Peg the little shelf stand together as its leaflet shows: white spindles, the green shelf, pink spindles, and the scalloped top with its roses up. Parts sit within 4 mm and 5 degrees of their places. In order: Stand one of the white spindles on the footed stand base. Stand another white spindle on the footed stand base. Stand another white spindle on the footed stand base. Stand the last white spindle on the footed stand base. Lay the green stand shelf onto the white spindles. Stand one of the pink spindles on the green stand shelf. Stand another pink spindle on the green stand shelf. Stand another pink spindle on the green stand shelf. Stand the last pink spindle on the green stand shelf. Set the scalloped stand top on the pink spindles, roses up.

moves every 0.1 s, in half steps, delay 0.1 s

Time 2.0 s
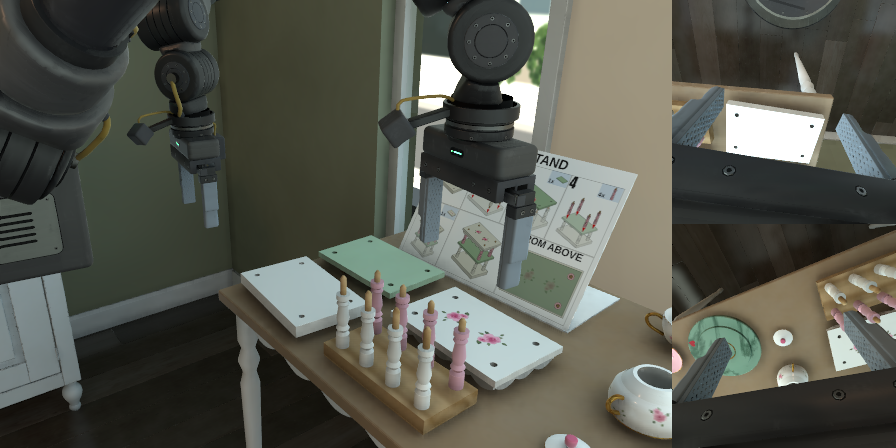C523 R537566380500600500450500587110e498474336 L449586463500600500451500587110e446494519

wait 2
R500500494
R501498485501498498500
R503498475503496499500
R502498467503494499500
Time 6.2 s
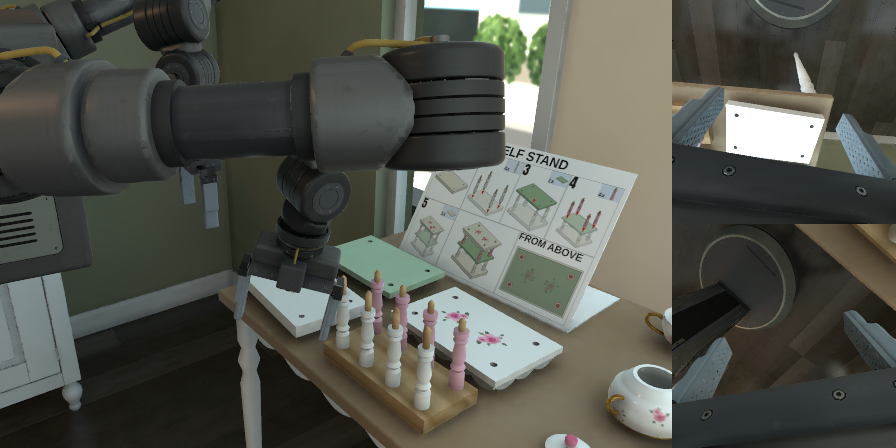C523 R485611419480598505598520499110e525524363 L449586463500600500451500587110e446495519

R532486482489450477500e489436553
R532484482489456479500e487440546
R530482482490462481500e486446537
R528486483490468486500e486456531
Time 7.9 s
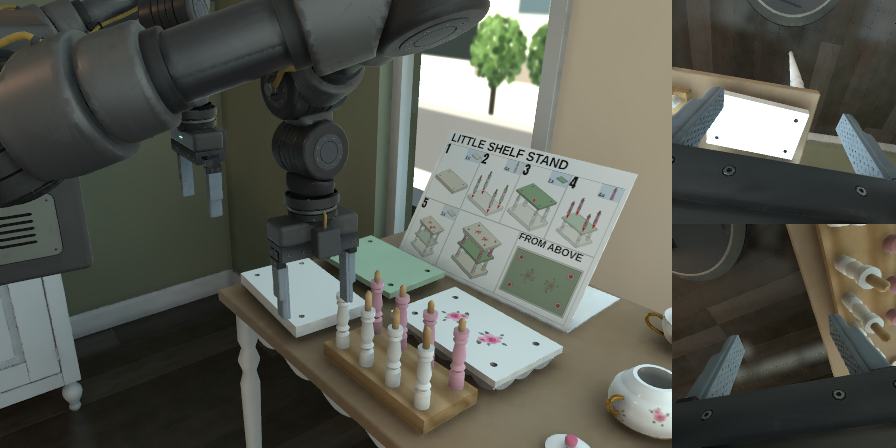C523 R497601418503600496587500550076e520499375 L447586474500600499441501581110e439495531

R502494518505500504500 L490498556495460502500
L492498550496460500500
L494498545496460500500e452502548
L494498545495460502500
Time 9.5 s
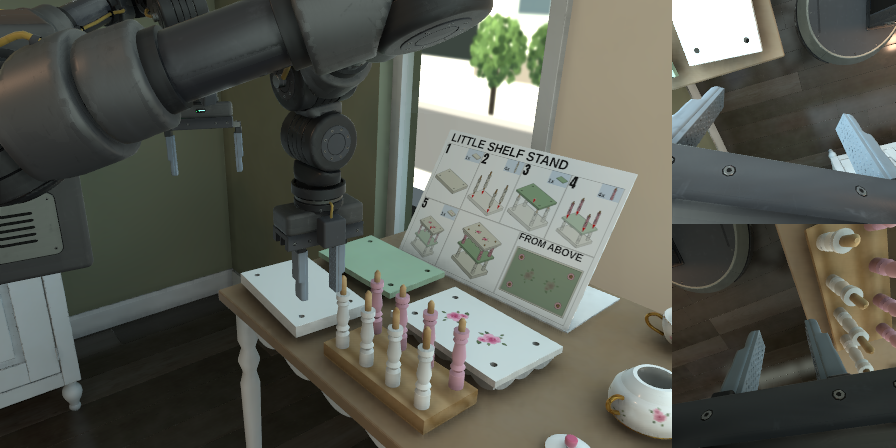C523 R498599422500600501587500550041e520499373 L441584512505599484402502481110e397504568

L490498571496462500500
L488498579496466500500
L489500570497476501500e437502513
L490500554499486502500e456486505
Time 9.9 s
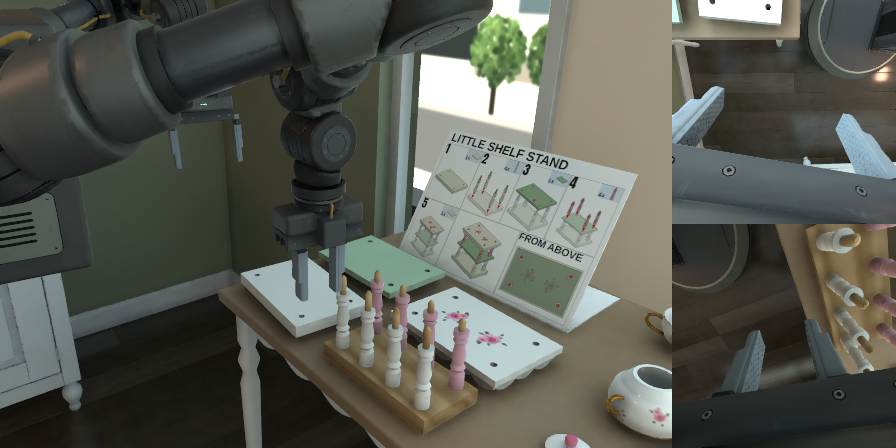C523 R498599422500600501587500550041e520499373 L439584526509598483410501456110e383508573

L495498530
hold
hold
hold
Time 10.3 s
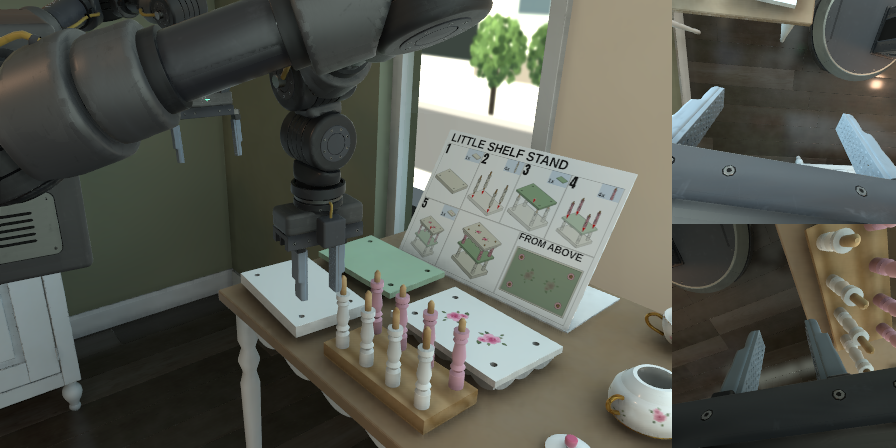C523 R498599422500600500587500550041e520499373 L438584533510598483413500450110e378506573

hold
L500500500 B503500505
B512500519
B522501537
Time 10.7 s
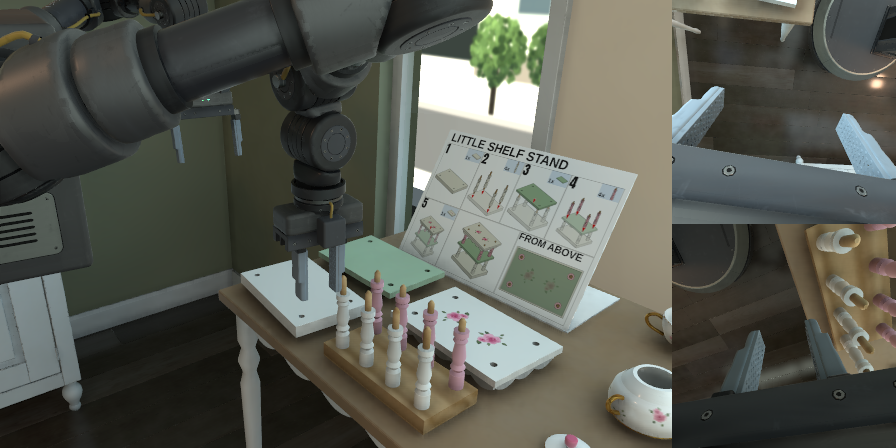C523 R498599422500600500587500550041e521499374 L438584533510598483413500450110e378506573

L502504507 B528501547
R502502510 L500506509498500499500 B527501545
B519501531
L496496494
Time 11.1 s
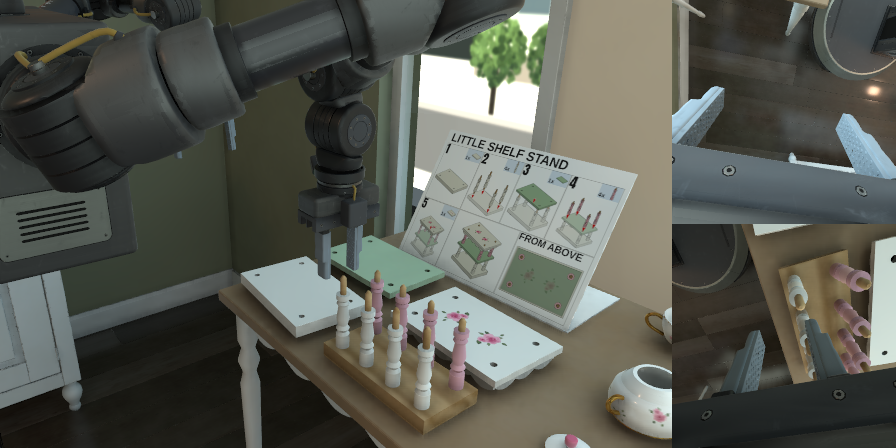C523 R505599438500600501581500559041e533499395 L434584543511598484419500442110e368506577

R496496486 L497492489
hold
R502500496
L504504505
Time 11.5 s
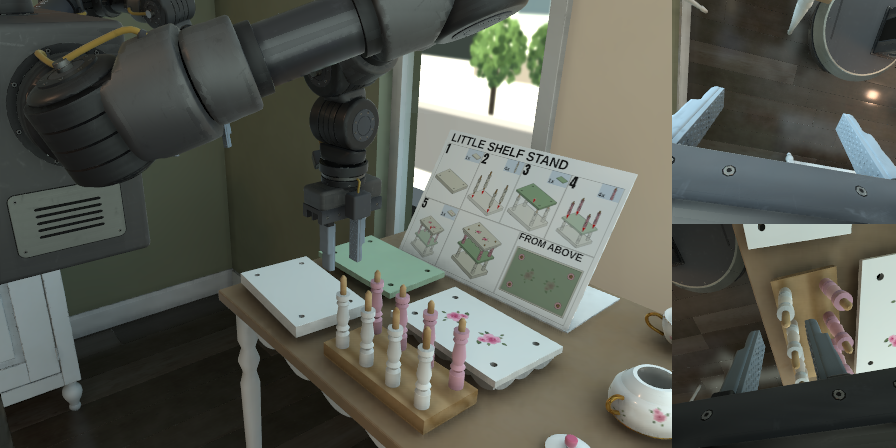C523 R506599444500600501579500562041e535499400 L431583546513598485421500439110e365506578

hold
hold
hold
hold
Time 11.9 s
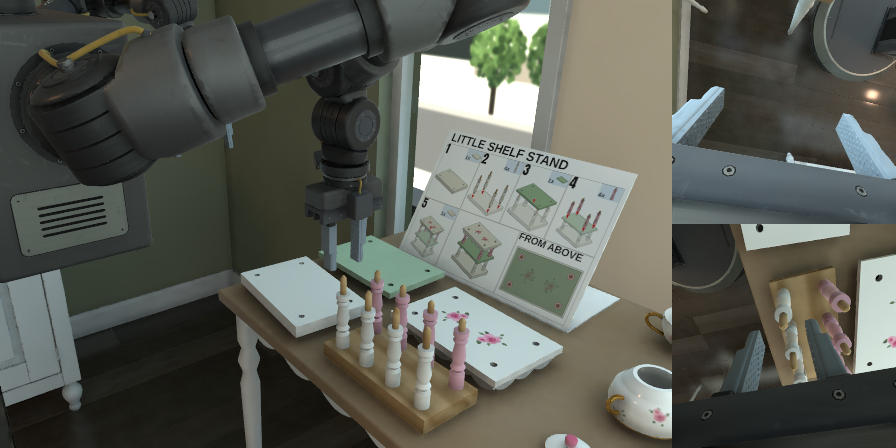C523 R506599445500600500579500562041e535499400 L432584547512598484421500439110e366506578

hold
R501514503
R502528501
R501554498
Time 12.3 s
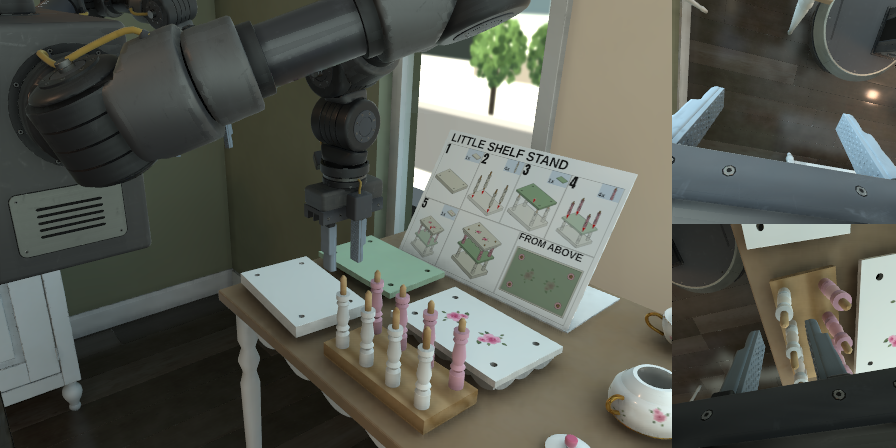C523 R506600445500600501579500562041e535500400 L432584547512598484421500439110e366506578

R501576498
R502588501
R502584501498500499500
R500564500e507548517
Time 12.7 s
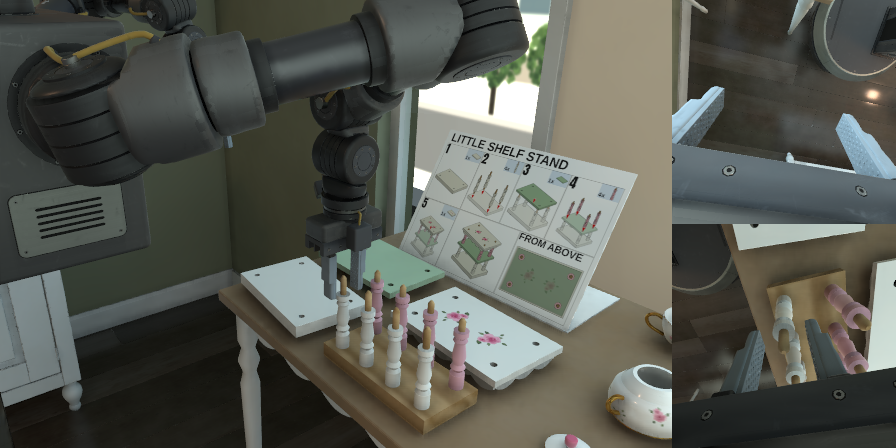C523 R507611445500600500579500562041e538511404 L431584546512598484421500439110e366506578

R498542499500500500460e502528513
R498522499e499518506
R500512500e502508501
Re500504500
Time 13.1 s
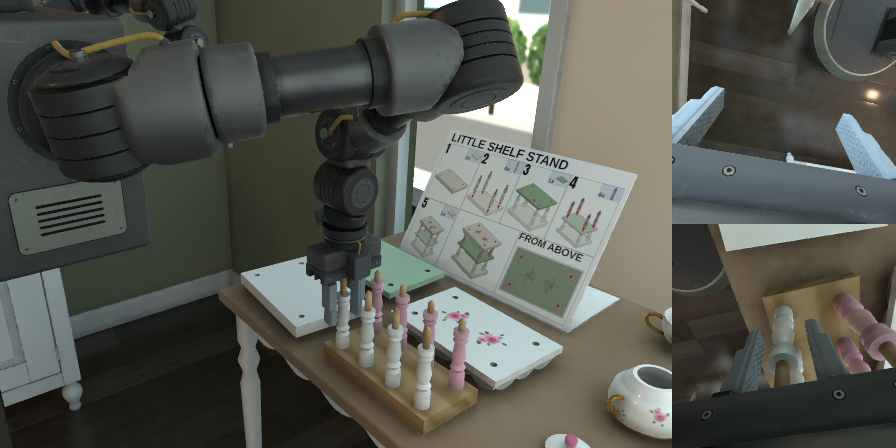C523 R507624445500600499579501562041e539519407 L431584546512598484421500439110e366506578

hold
hold
hold
hold
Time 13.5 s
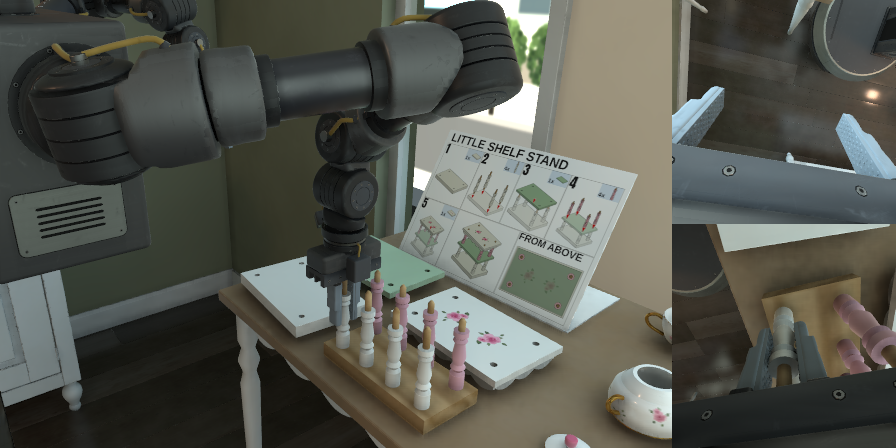C523 R507624445500600500579500562021e539519407 L431584546512598484421500439110e366506578

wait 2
R500486500
R500468500
R499450502
R496444507
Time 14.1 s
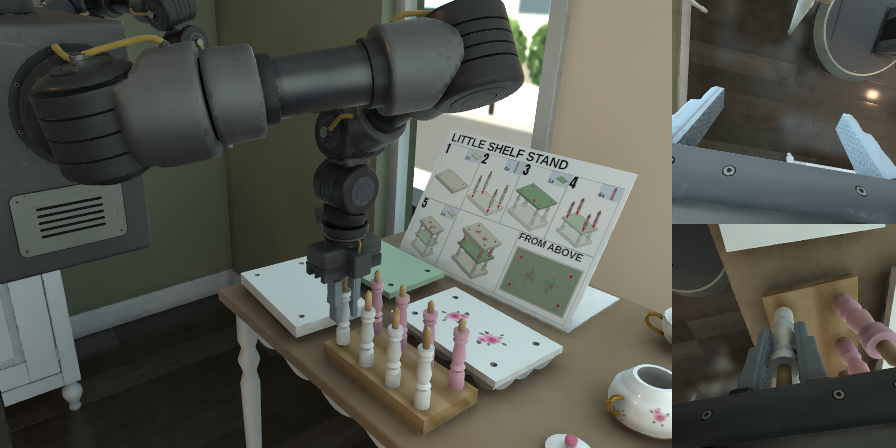C523 R507623445500600500579500562021e539517406 L432584546512598484421500439110e366506578

R488452534500502500500
R480464566
R474476593500502500500
R470484605500504500500e461488593
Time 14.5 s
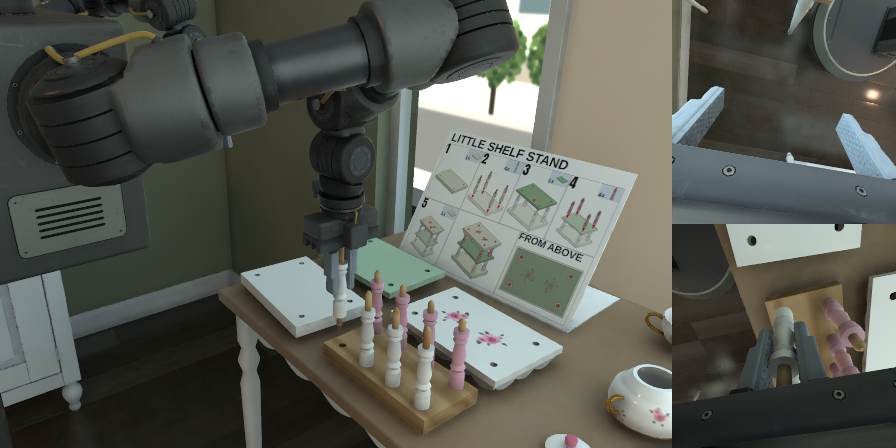C523 R505613449500600500579500561021e536510410 L431584546512598484421500439110e366506578

R468490608500506500500e455492594
R467492607501506498500
R467496607501506498500
R467498605503506499500
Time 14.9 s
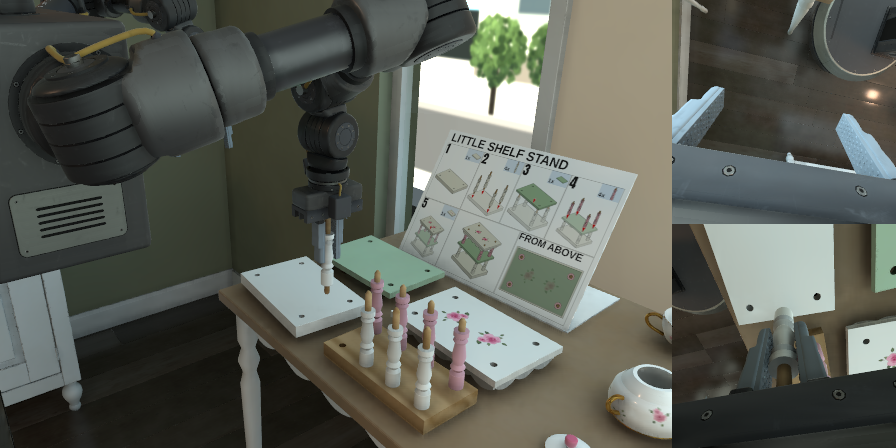C523 R499609473500600499581501558021e528508429 L431584547512598484421500439110e366506578

R468498608502506501500
R468498608502506501500
R469500606
R471500598501504498500
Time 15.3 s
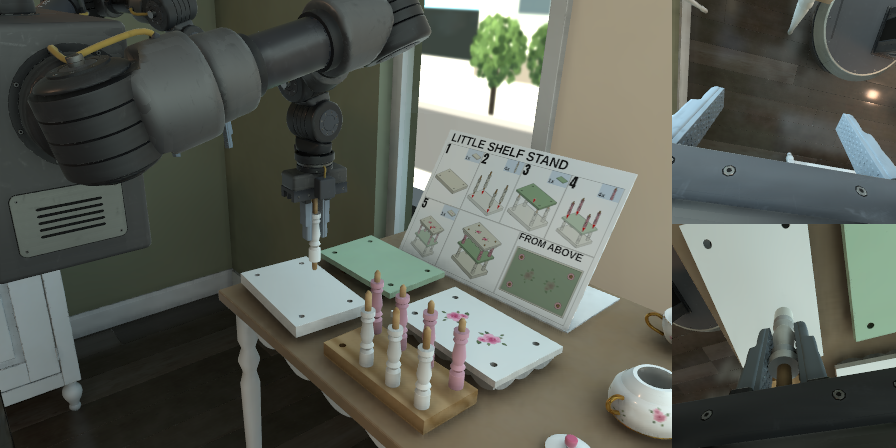C523 R493609492500600500583501555021e516511445 L431584546512598484421500439110e366506578

R477500579
R486500551
R494500524
hold
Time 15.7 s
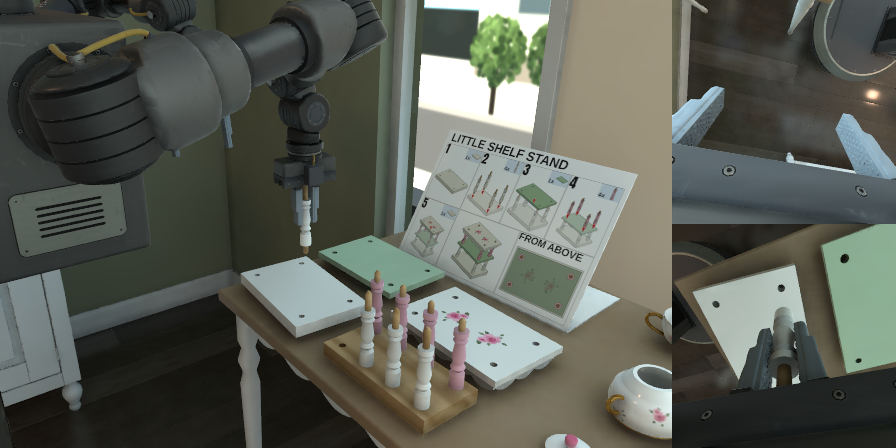C523 R488609510500600499585500553021e504514457 L431584547512598484421500439110e366506578

hold
hold
hold
R495508504
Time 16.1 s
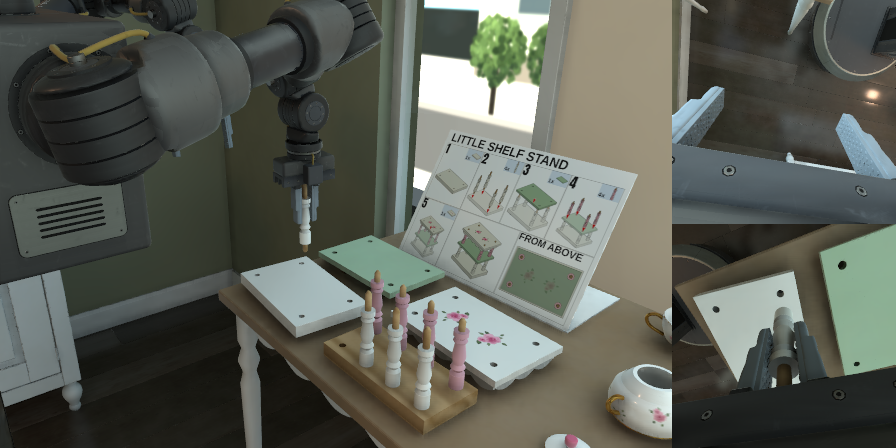C523 R488609512500600500585500553021e504514458 L432584546512598484421500439110e366506578

R493520508
R490530510
R491532513
R492530510
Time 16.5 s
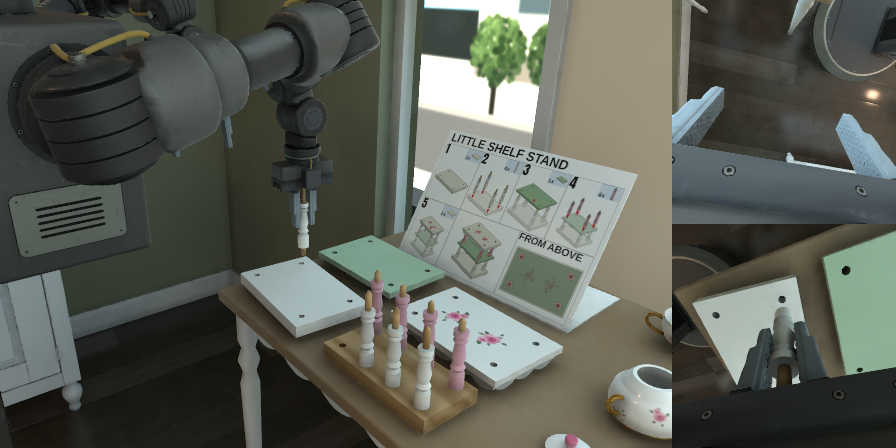C523 R486613513500600500585500553021e502516460 L431584546512598484421500439110e366506578

R495526504
R499524502
R502524501
R501524498
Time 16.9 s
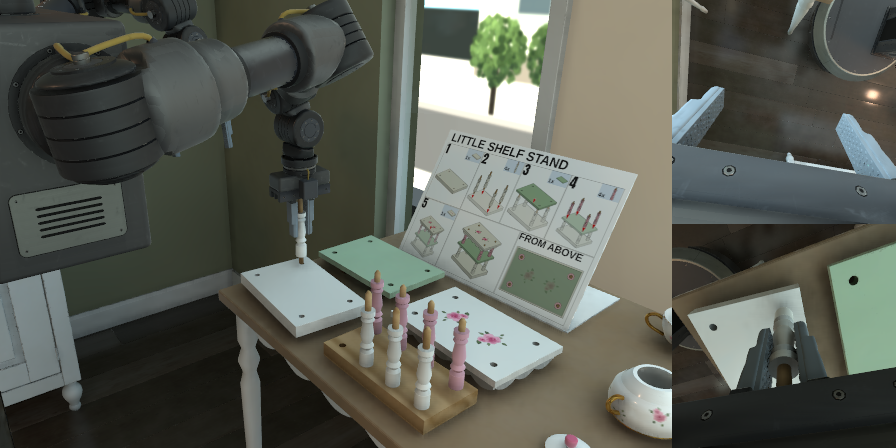C523 R485618514500600500585500553021e501521461 L431584547512598484421500439110e366506578

R501522498
hold
R500506500
hold
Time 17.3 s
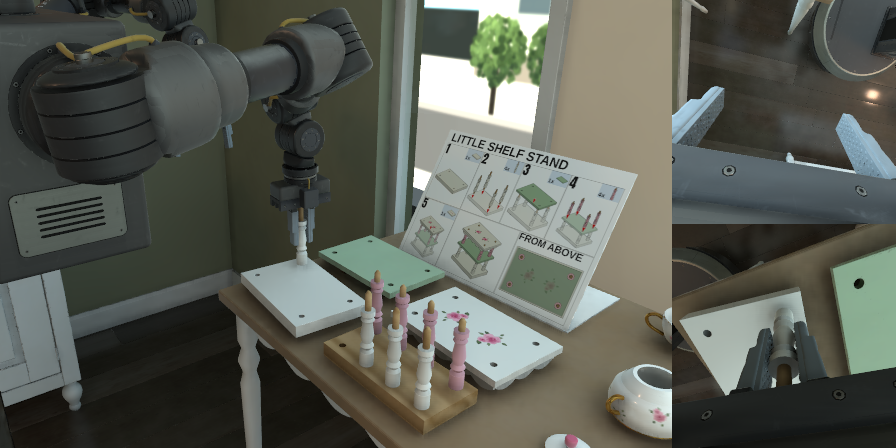C523 R485622514500600500585500553021e500524462 L431584547512598484421500439110e366506578

hold
hold
R500504500500500500517
hold
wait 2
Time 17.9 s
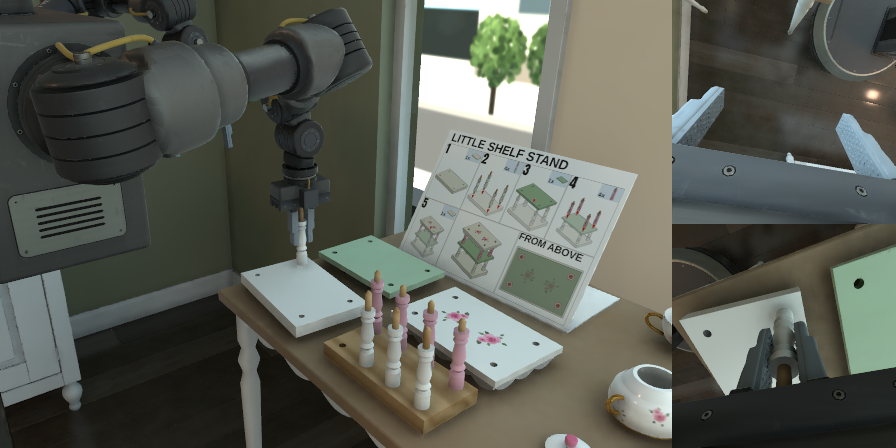C523 R485622514500600500585500553025e500524462 L431584546512598484421500439110e366506578

hold
hold
R498490499
R500474500
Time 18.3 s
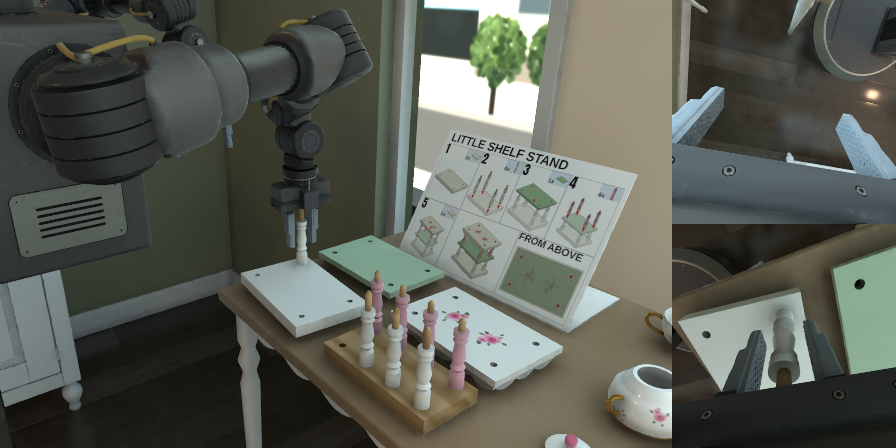C523 R485623514500600500585500553038e500524462 L431584547512598484421500439110e366506578

R500452500
R501432498
R505430487500500500503
R515442465e529448468
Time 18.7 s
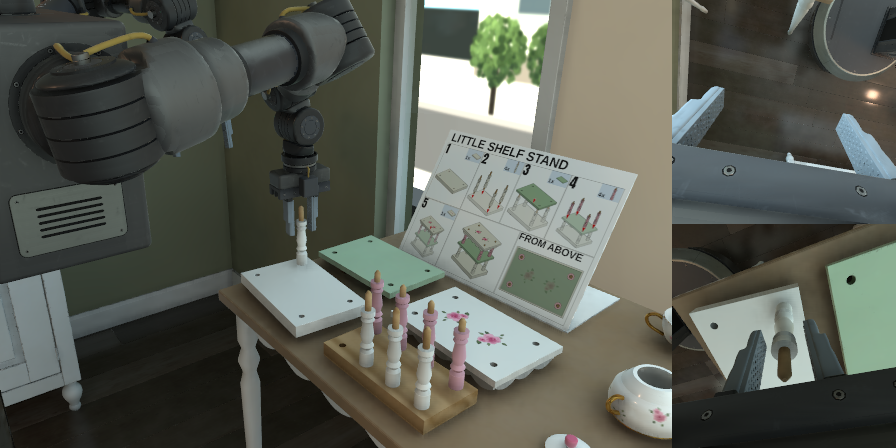C523 R485616515500600500585500553038e501518461 L431584547512598484421500439110e366506578

R525460438e546454452
R533472415499498502500
R538480402499496502500
R540482397
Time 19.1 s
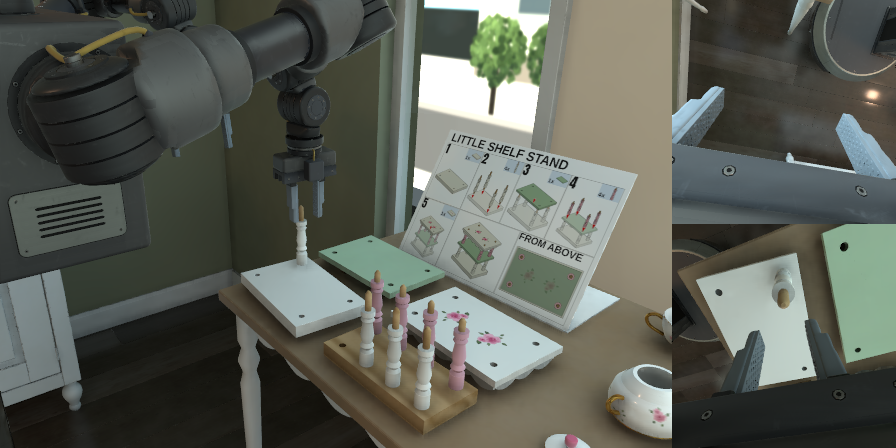C523 R488605506501600500585499553041e510509452 L431584547513598484421500439110e366506578

R540486397500496500500
R538488398498494499500
R538490398497494501500
R538492398497496501500
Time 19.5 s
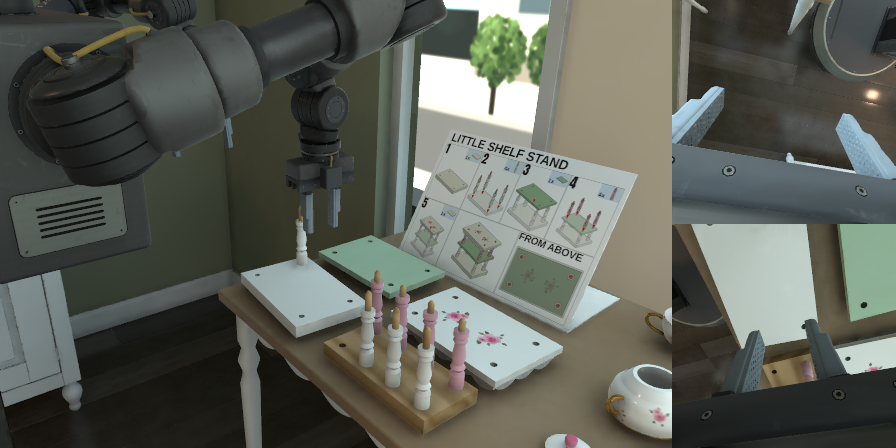C523 R497602483501600501583499556041e523504434 L431584546512598484421500439110e366506578

R540492397499496502500
R540494397500494500500e540488401
R540494397e531486401
R538494398498496499500
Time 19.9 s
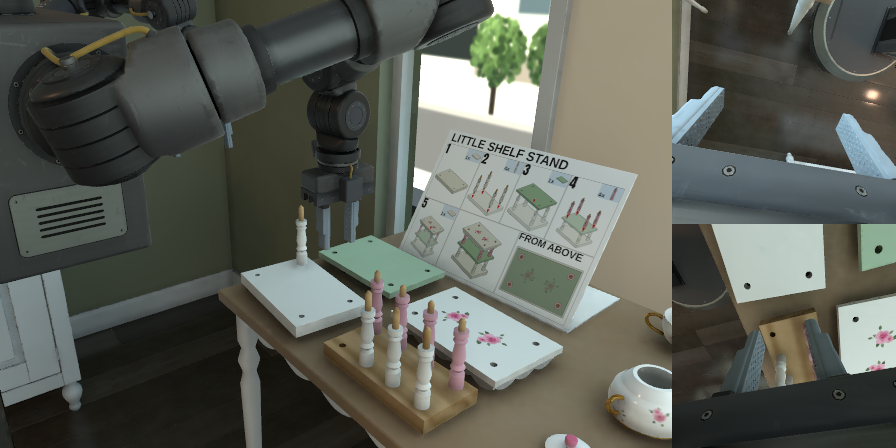C523 R504600465500600500581500559041e532502415 L431584547512598484421500439110e366506578

R538496398497496501500
R539498400
R534500414
R524498436
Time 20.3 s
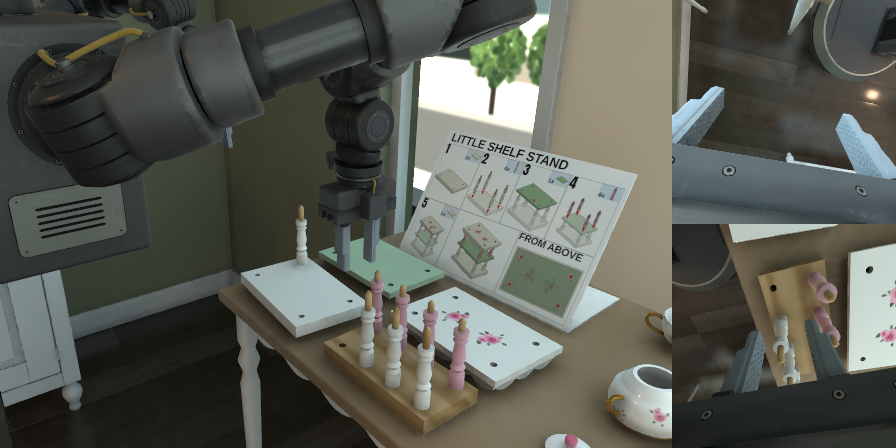C523 R512599442500600500579500561041e537501394 L431584547512598484421500439110e366506578

R513498464
R506500485
hold
R501500503500500500500
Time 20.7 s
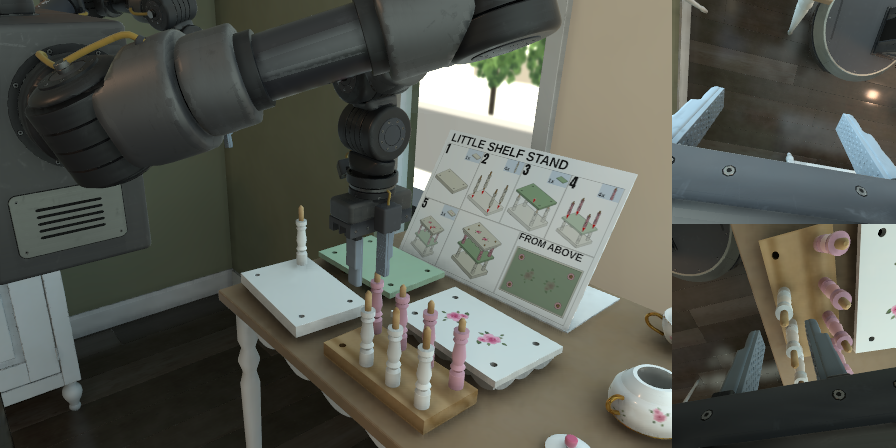C523 R516599433500600500579500561041e538502383 L431584546512598484421500439110e366506578

hold
R500502500
R498512499
R500528500
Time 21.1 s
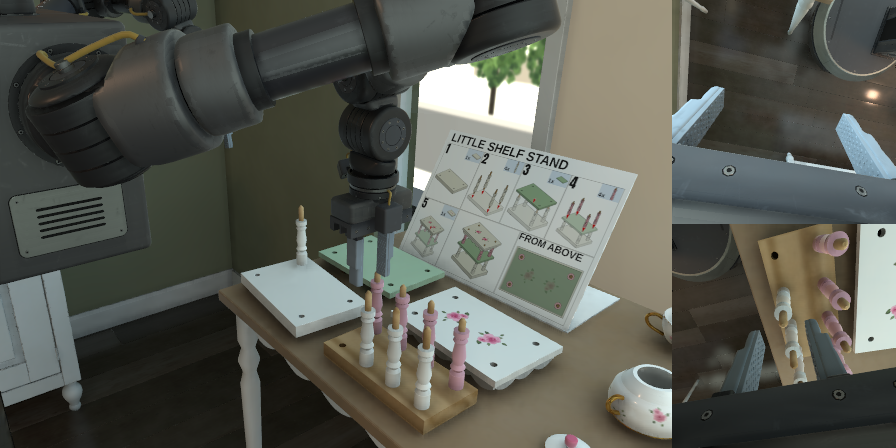C523 R516599433500600500579500561041e538503383 L431584546512598484421500439110e366506578

R500554500e509534516
R500574500e513546518
R500586500
R500584500
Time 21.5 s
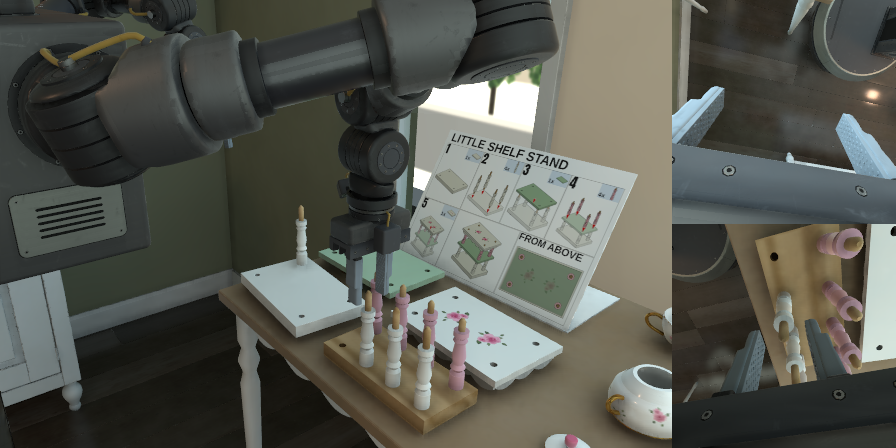C523 R516609433500600500579500561041e540509386 L431584546512598484421500439110e366506578

R500564500
R498542499501500498460
R500522500e505528496
R498510499e504518493
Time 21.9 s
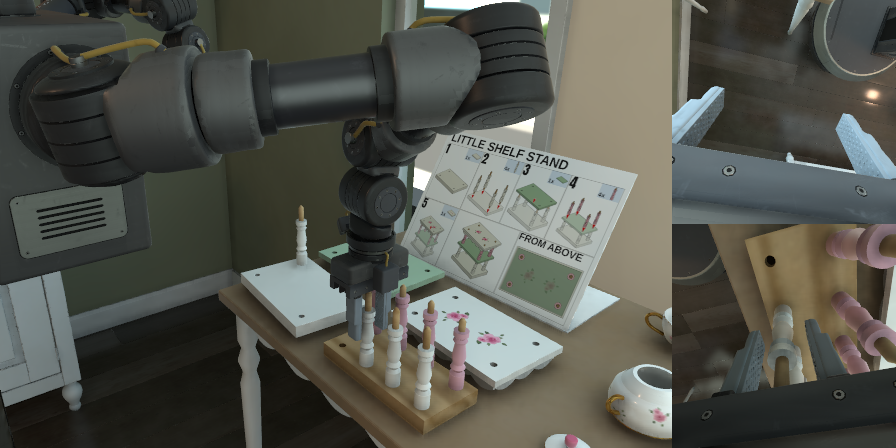C523 R516622433500600500579500561041e541520389 L432584546512598484421500439110e366506578

R500504500e502508496
hold
hold
hold
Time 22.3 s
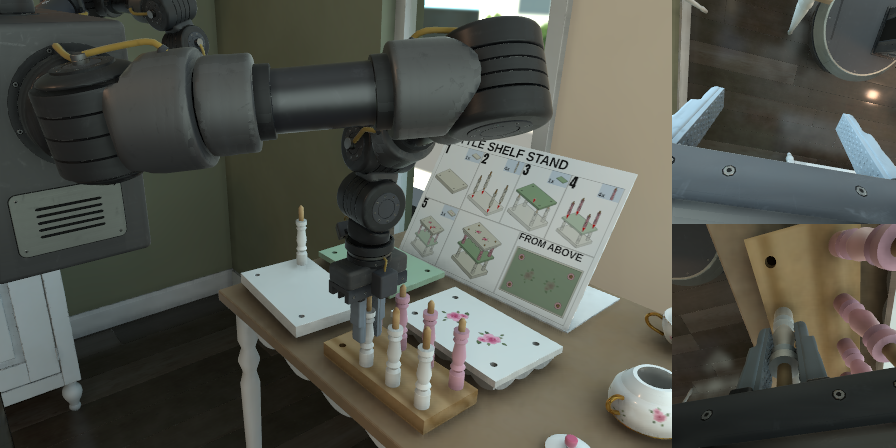C523 R516624433501600500579500561021e542522389 L431584546512598484421500439110e366506578

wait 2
R500486500
R500470500
R499452502
R493446508
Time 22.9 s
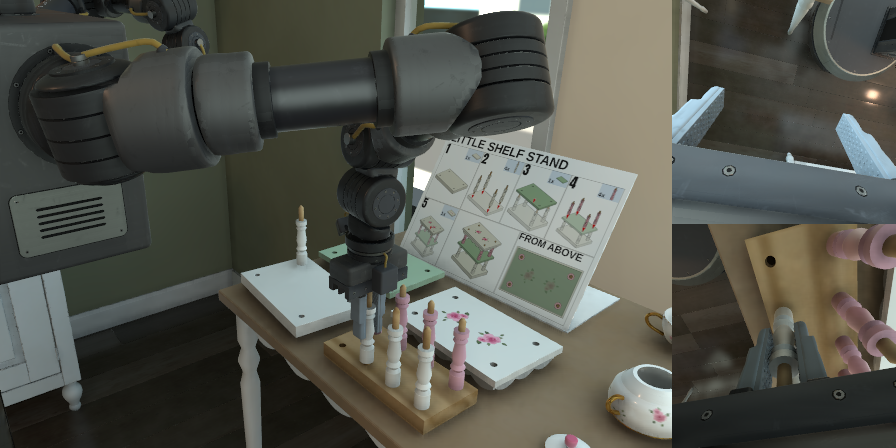C523 R516621433501600500579499561021e542520388 L432584546512598484421500439110e366506578

R474452531
R455466557499500502500e487468575
R441480579499502502500e478476607
R433486589
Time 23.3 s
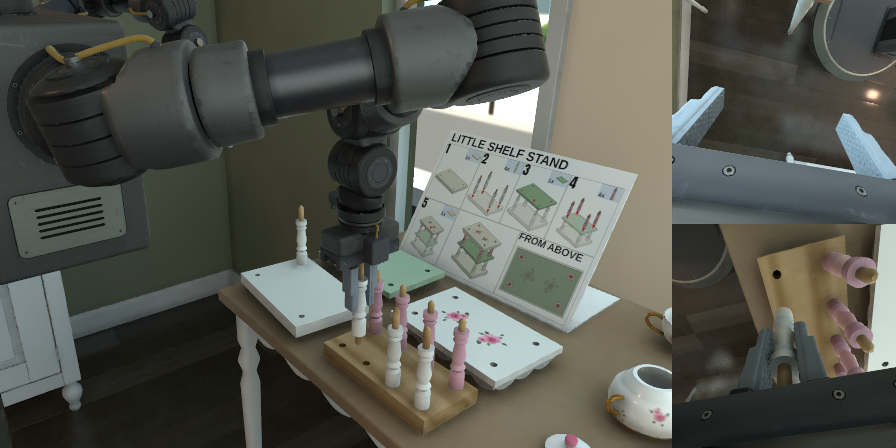C523 R511612438500600500579500561021e540513394 L431584546512598484421500439110e366506578

R428492590500504500500
R429494589500504500500
R430498590502506501500
R430498591502506501500e448500604
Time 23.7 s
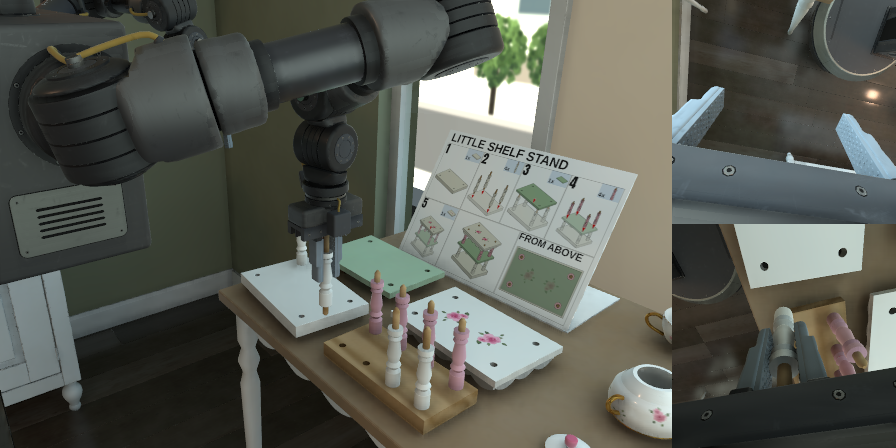C523 R498610456500600499580500559021e534511418 L431584547512598484421500439110e366506578

R430500590e445502597
R429500589500504500500e440502593
R429502589500504500500e436508588
R431500588503504499500e434506580
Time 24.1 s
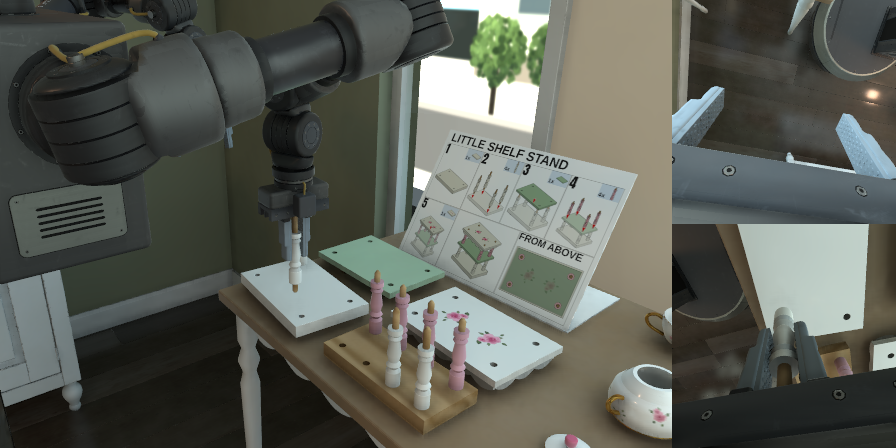C523 R486610473500600500582500557021e523512438 L432584546512598484421500439110e366506578

R430500590503504499500
R433502584
R448502565
R464500544
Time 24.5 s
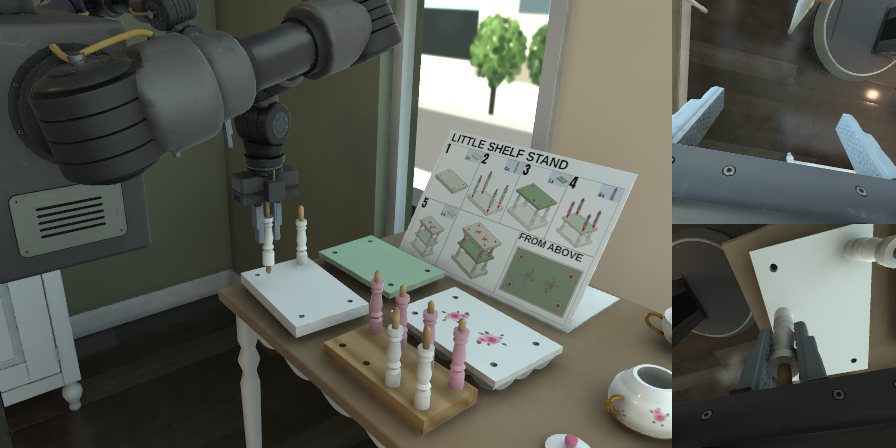C523 R470610493500600500584500554021e508513454 L431584546512598484421500439110e366506578

R484498521
hold
hold
hold
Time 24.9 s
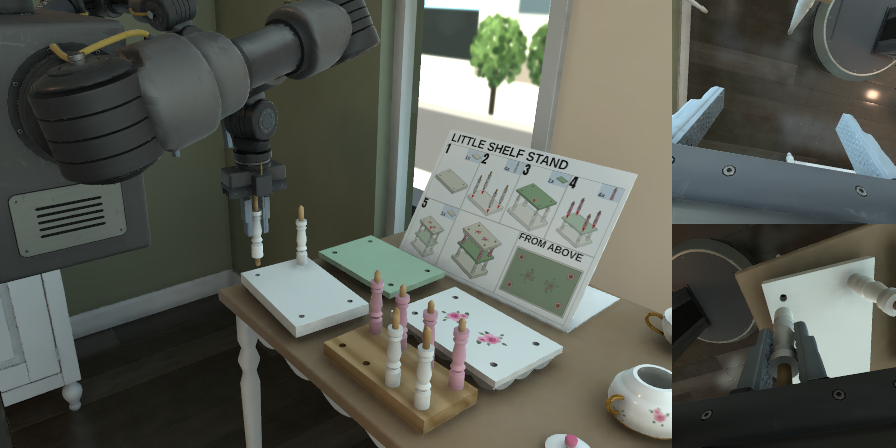C523 R465610499500600500584500554021e503514459 L431584547512598484421500439110e366506578

R500500500
R499506502
R497514505
R496520507
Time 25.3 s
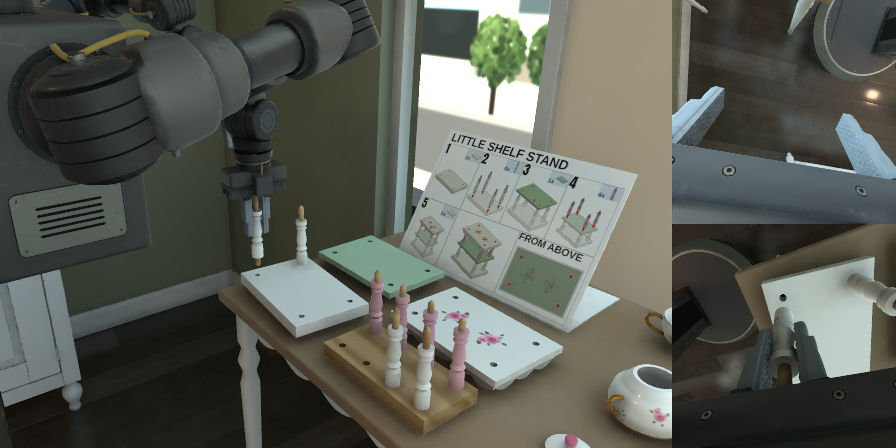C523 R465611499500600500584500554021e503514459 L431584547512598484421500439110e366506578

R497524510
R497524510
R497524505
R499522502
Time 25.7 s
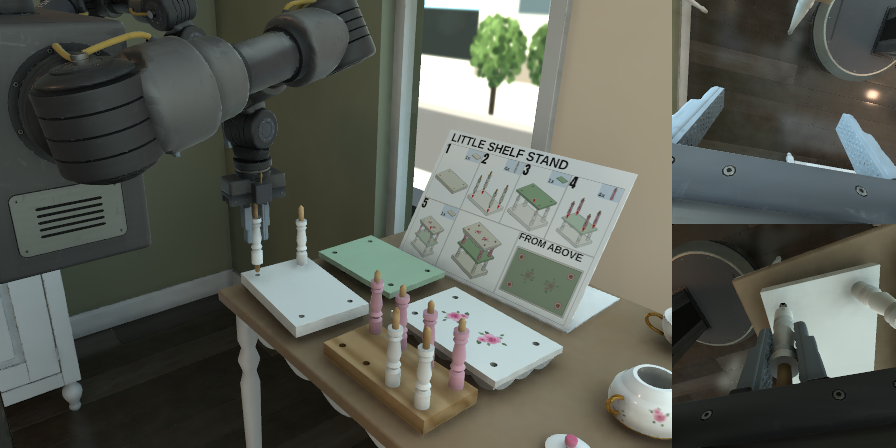C523 R465615501500600500584500554021e501518460 L431584547512598484421500439110e366506578

R499524497
R501524498
R500524500
R500516500
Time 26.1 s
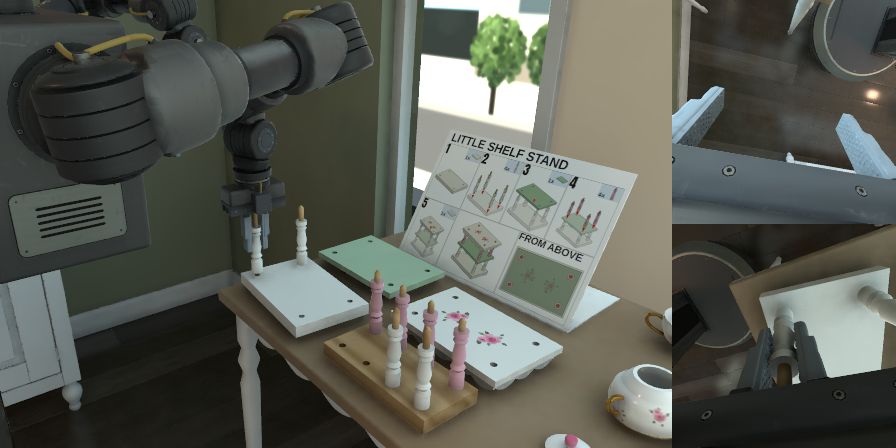C523 R464620501500600500584500554021e501522461 L431584546512598484421500439110e366506578

hold
hold
R501504498500500500517
hold
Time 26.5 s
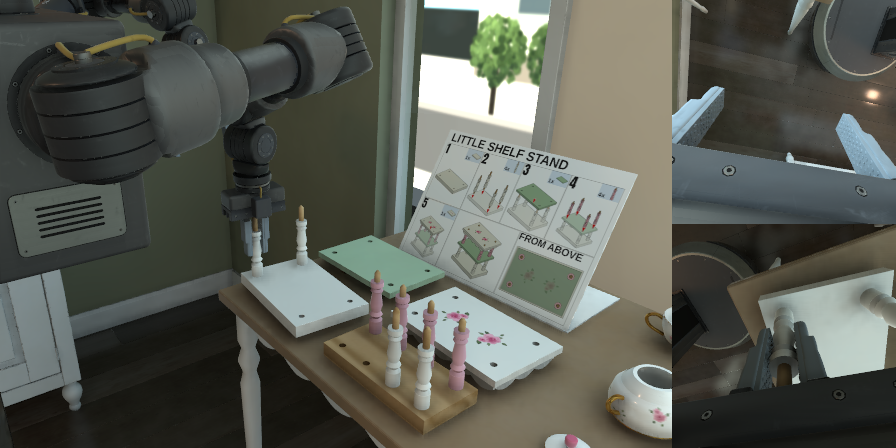C523 R464622501500600501584499554021e501523461 L431584546512598484421500439110e366506578

hold
hold
R500490500
R500474500
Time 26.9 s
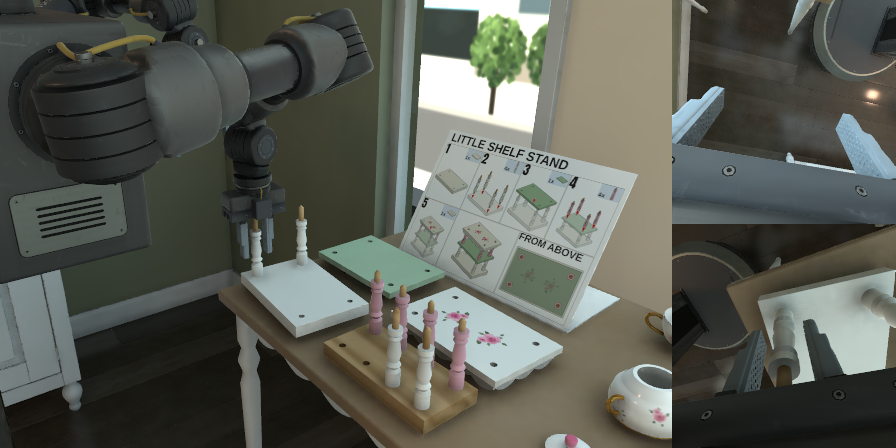C523 R464622501500600500584500554038e501523461 L431584547512598484421500439110e366506578

R500452500
R500432500
R508432489500500500503
R524444468
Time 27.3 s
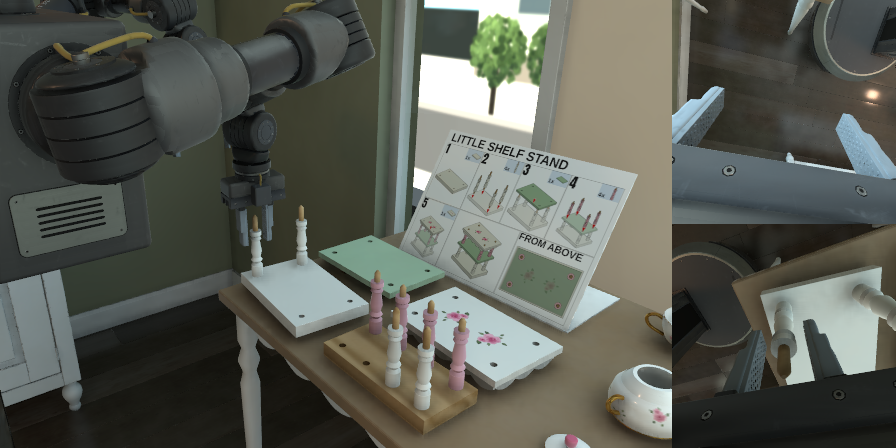C523 R464616501500600501584499554038e501517460 L431584547512598484421500439110e366506578

R542464443
R556474426e560470440
R567480416497498501500e566472429
R569484412497496501500e568478421
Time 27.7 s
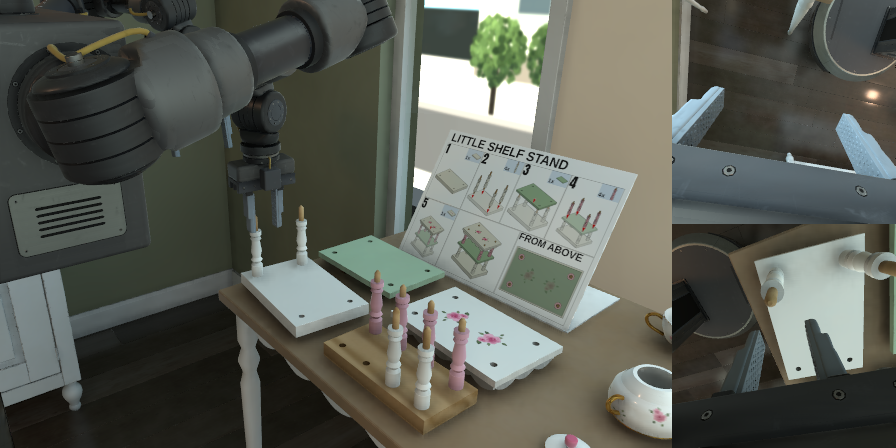C523 R472605491500600501584499554041e510510451 L431584547512598484421500439110e366506578

R569486412e567484416
R567490411500496500500e563486409
R568490409
R569492412500496500500
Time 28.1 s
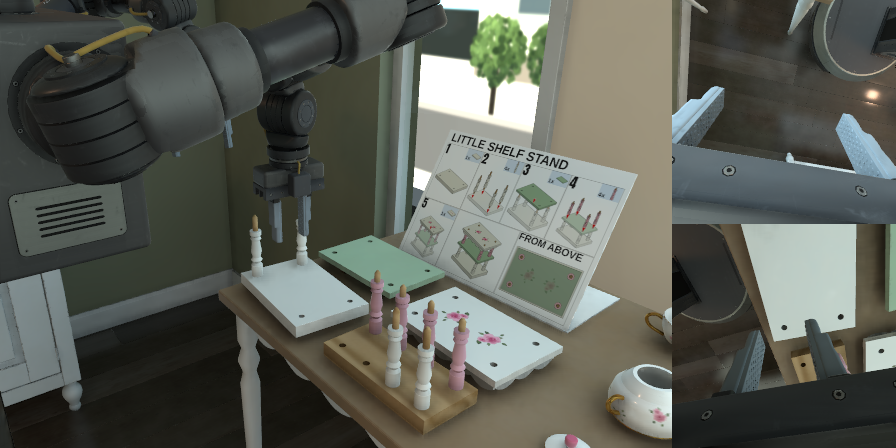C523 R485602474500600500583500556041e524506434 L431584547512598484421500439110e366506578

R569492412497496501500
R569494412497496501500
R568494409498496499500e536494388
R567496411500496500500e528496386
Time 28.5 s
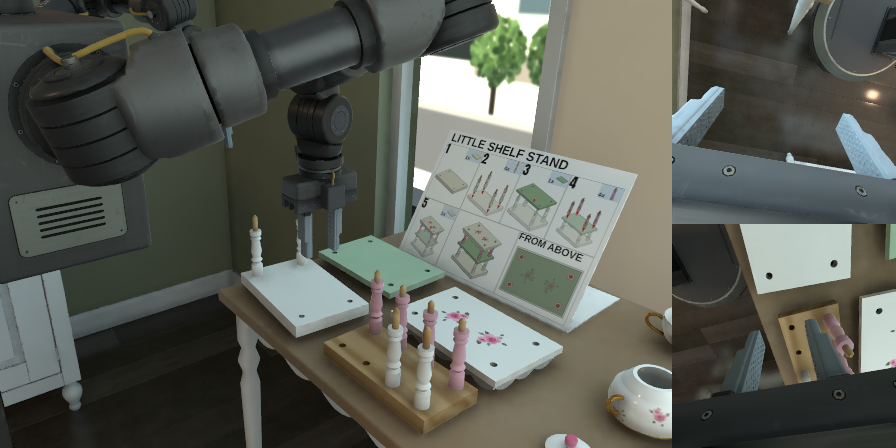C523 R499601456500600500581500558041e534505413 L431584546512598484421500439110e366506578

R569496412500496500500
R569496412
R569496412498498499500
R565498415
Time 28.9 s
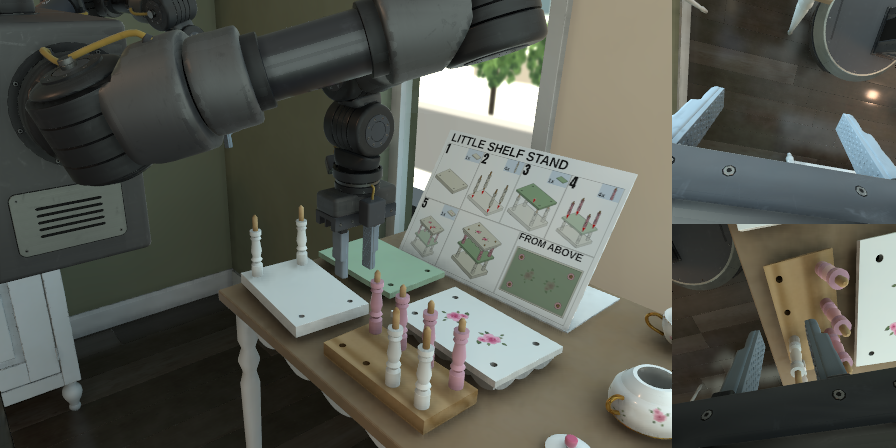C523 R513600438500600501580500560041e539505388 L431584546512598484421500439110e366506578

R556498426498498499500
R540498447e494502428
R524500468
R511500488
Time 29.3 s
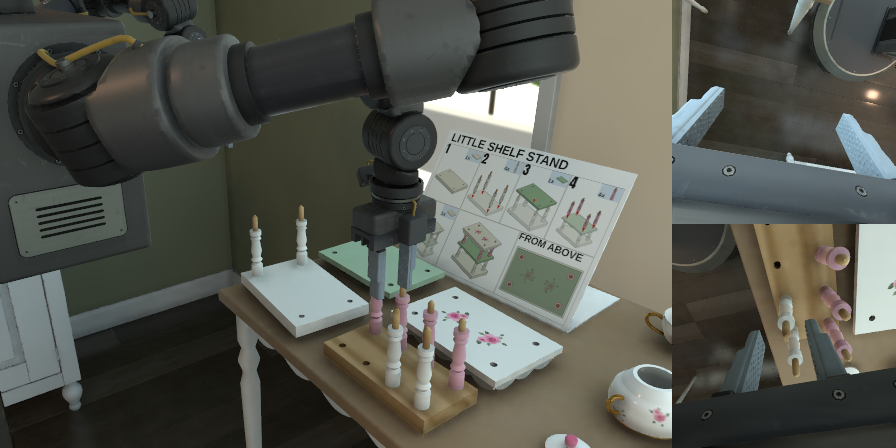C523 R523599424500600500579500561041e538507368 L432584546512598484421500439110e366506578

hold
hold
hold
R498512499
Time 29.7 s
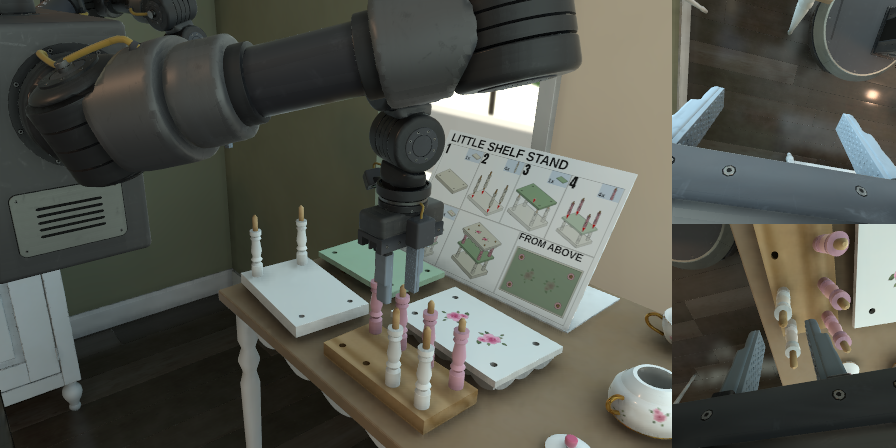C523 R525599421500600500579500561041e538507366 L431584547512598484421500439110e366506578

R498530499
R500556500
R500576500
R500586500
